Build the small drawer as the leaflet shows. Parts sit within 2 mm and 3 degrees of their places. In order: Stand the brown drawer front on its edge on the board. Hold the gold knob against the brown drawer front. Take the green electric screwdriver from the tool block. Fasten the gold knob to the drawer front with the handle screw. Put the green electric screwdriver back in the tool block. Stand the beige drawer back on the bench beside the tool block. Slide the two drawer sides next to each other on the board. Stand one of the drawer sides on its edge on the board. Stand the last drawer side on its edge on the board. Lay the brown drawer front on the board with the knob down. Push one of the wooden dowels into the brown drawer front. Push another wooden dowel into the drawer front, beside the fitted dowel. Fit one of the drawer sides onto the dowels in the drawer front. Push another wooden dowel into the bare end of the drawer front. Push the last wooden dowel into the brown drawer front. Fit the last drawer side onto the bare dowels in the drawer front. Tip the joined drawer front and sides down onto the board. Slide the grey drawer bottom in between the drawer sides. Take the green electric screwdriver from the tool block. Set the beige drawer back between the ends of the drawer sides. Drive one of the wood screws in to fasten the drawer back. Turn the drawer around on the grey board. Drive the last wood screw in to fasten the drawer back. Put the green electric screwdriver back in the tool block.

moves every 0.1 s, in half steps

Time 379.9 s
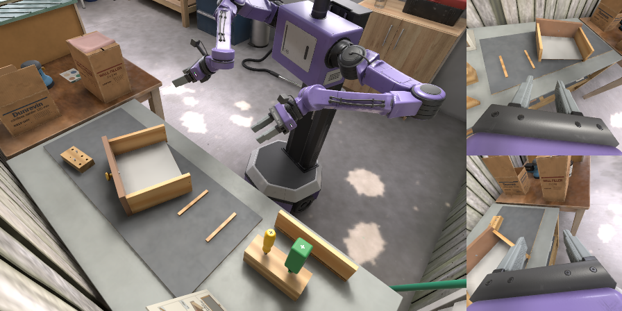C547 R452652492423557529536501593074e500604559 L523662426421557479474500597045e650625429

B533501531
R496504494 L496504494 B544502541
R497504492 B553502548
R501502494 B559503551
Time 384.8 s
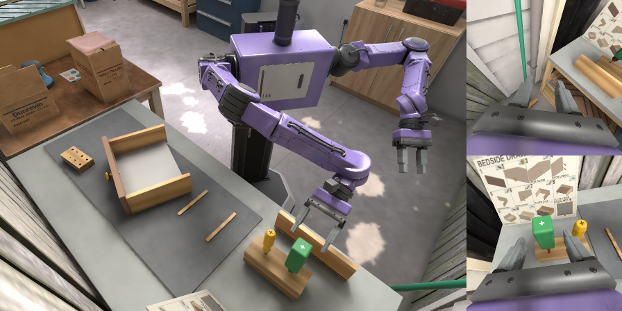C547 R550666332448556436422500563074e507612403 L643663389496558418400500505045e678625511

R465538457
R467536460
R468532464
R474524470
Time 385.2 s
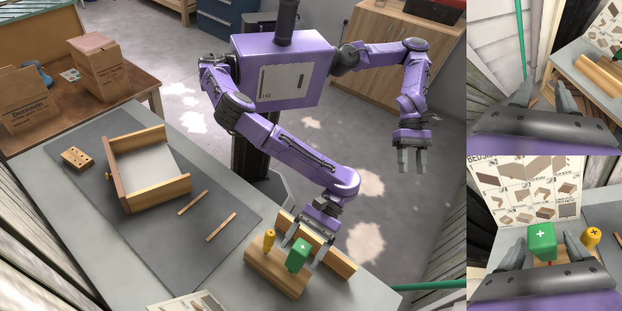C547 R544673325448556436422500563074e504617402 L643663389496558418400500505045e678625511

R483518479
hold
R498504498
hold
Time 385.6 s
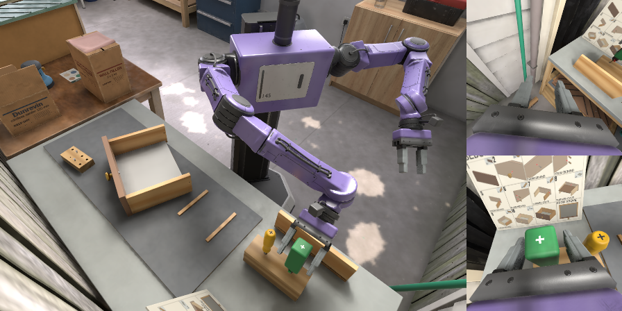C547 R543675323448556436422500563074e503619401 L643663389496558418400500505045e678625511

R500500500500500500460
R498500500500500500460
R500500500500500500460
R500500500500500500490
R500500500500500500490
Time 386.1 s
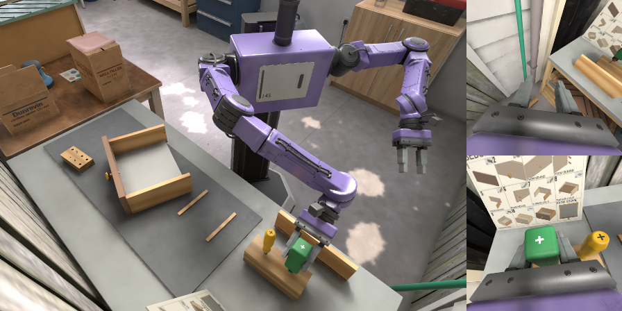C547 R543675323448556436422500563046e503619401 L643663389496558418400500505045e678625511

R500500500500500500490
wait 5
R500494500 L503504510502506498500
R500484500 L508508523504512496500
R500464500 L517512543509522493500
R500442502 L524516562513530491500
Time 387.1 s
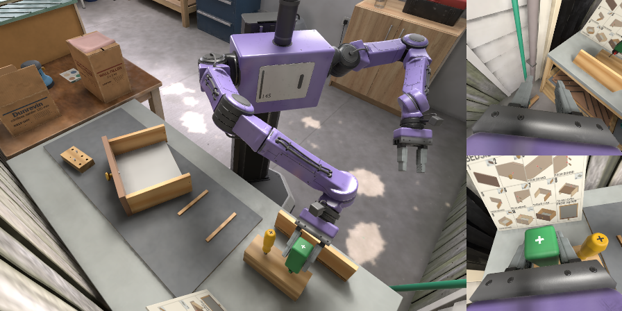C547 R543672323448557436422500563046e503618401 L644664393492560420401502512045e676622516

R500420504 L529520576515536491500
R500406504 L532522580517538489500
R502400506500494500500 L534522581517540489500
R507402513500486500500 L534522581517542489500
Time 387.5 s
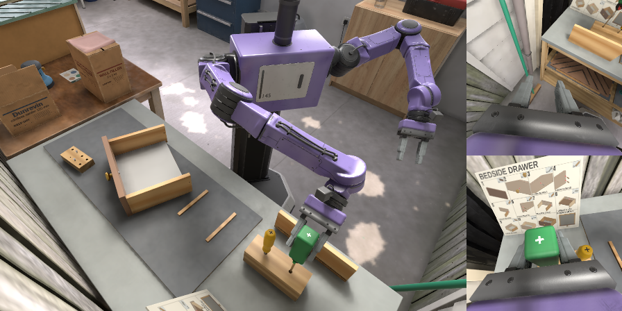C547 R543657323449556435422500562046e501609403 L650668407479569430406507534045e671615527

R512408525500476500500 L532522582517542489500
R516414533500468500500 L532522584517542489500e477486537
R517416539500462500500 L532522586517542489500
R517418541500458500500 L532524586519542489500
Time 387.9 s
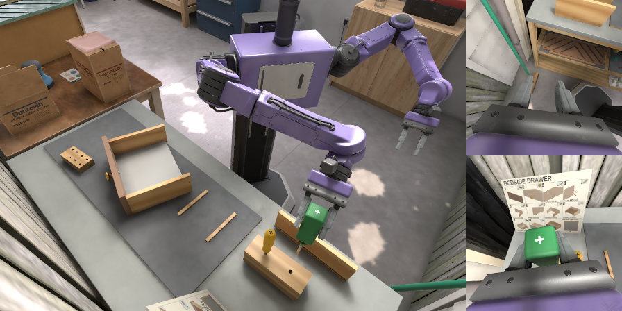C547 R545643328459557428413500549046e492599405 L656672420469576442417508555045e667612534

R519418541500456500500 L534524585519542489500
R521418542502458500500 L534526587519542487500e487482513
R521420542502460500500 L538524587519542487500e490478505
R519426539500462500500 L538524587519540487500e490478505
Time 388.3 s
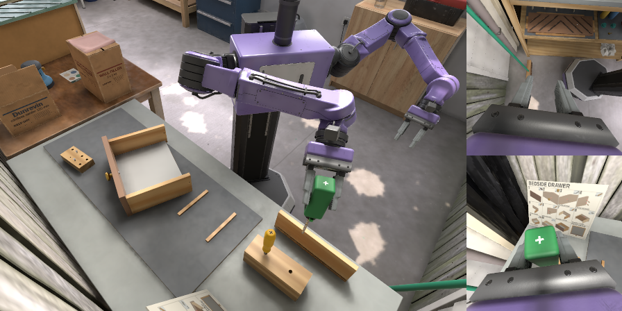C547 R549628335480557420403500524046e480592409 L662676435462583460435507576045e664610537

R514442533500468500500 L536522583519540489500e492480501
R508460523500478500500 L533520578517538489500e492480499
R505478512 L528516562515530491500
R504490504500496500500 L521512544510520495500
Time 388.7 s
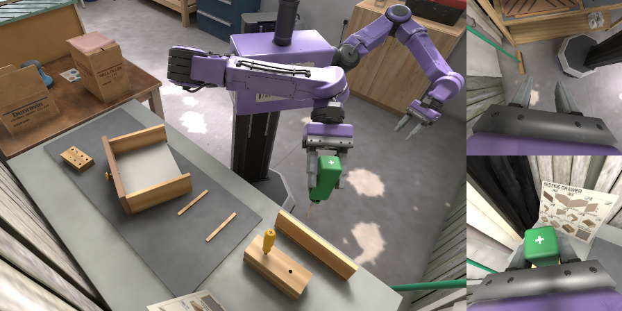C547 R551618341495557418400500506046e474591411 L668680450460589478455503589045e662606538

L512508525506512496500
hold
hold
hold
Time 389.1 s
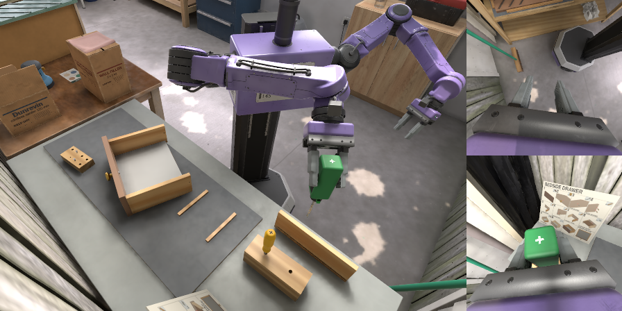C547 R552617341496557418400500505046e474591411 L670681454461591484462500593045e662606538

hold
B500500496
B500500488
B500500477
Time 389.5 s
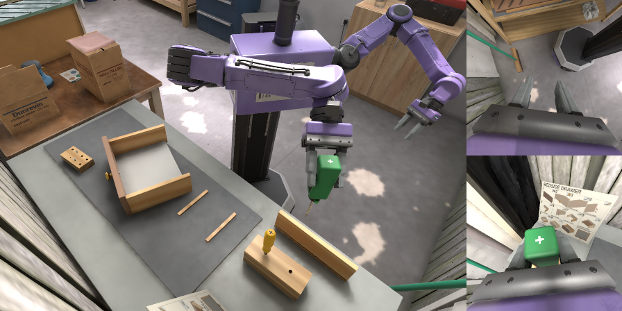C547 R550618341495557418400500507046e473591412 L670681453461591484463500593045e663606536

R496498500 B501500468
R494500500 L498498498 B501500460
B501500453
L498500498 B500500445
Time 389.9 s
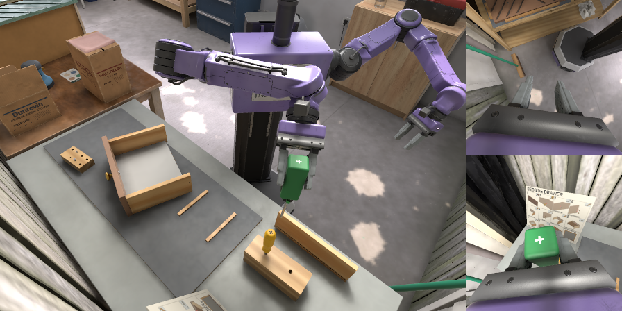C547 R531618341485557419402500518046e463591420 L663681438459591489474500597045e666606522

R498496502 B501500439
B501500433
B501500428
B501500423
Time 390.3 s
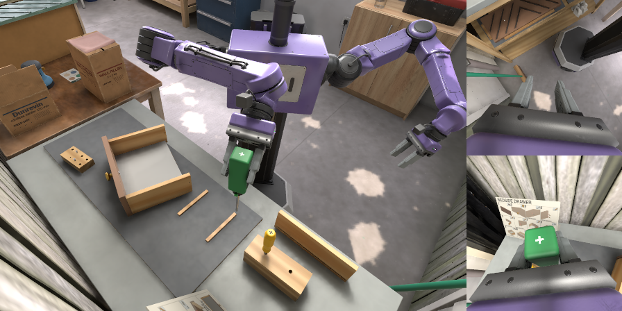C547 R500618346470557424407500536046e448591437 L649681415458591497493500600045e668606497

R499498502 B502500420
B502500418
R499498503 B501500417
R499498503 B501500416
